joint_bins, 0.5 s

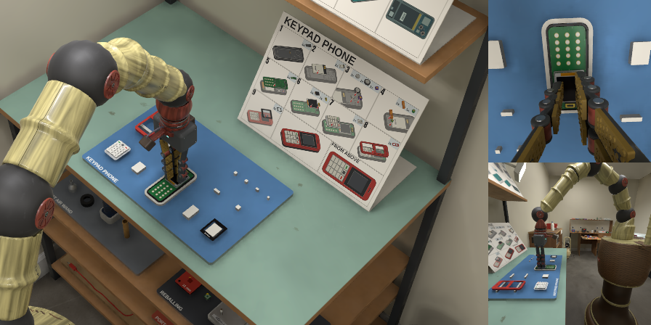R joints -22 33 28 79 1 39 19, 624 238 41, 0 1 -100, -3 100 1, 16. Torso joints 259. Camera -156 -689 1502, 48 44 -76, 70 -71 3

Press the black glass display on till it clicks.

128 132 128 125 128 128 128 30 128
